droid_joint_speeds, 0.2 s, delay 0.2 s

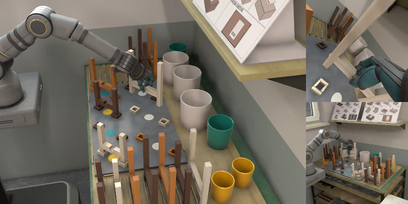R joints 15 45 0 79 53 43 -90, 609 -38 144, 4 5 -100, 77 64 7, 12, tips 13 28 104, 20 52 105, 5 52 105. Torso joints 589. Base. Camera 410 -1181 929, 16 79 -59, 98 -20 -1

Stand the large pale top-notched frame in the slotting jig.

[0.04, 0.14, 0.03, -0.05, 0.02, -0.05, -0.09, 1.00, 0.000, 0.000, 0.000, 0.000, 0.000, 0.000, 0.000, 0.000, 0.000, 0.000, 0.000, 0.000, 0.00]
